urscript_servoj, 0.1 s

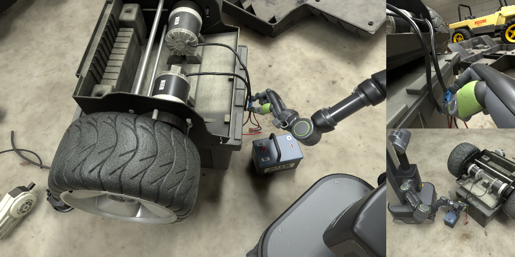R joints 102 59 42 126 -10 69 -1, 523 -131 268, 70 44 -56, 62 -76 18, 9, tips 13 31 114, 19 61 112, 7 51 61, -12 48 55, -26 45 51. Torso joints 137. Camera 172 295 1119, 42 -23 -88, -63 -77 -10
servoj([1.7757, 1.0350, 0.7246, 2.2033, -0.1773, 1.1981, -0.0146])
rq_move(228)
set_thumb([0.013, 0.031, 0.114])
set_index([0.019, 0.061, 0.112])
set_middle([0.007, 0.051, 0.061])
set_ring([-0.012, 0.048, 0.055])
set_little([-0.026, 0.045, 0.051])
set_torso([0.137])

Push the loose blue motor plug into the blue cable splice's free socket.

servoj([1.7656, 1.0278, 0.7221, 2.1936, -0.1870, 1.1985, -0.0040])
rq_move(255)
set_thumb([0.019, 0.057, 0.104])
set_index([0.022, 0.045, 0.106])
set_ring([-0.012, 0.047, 0.055])
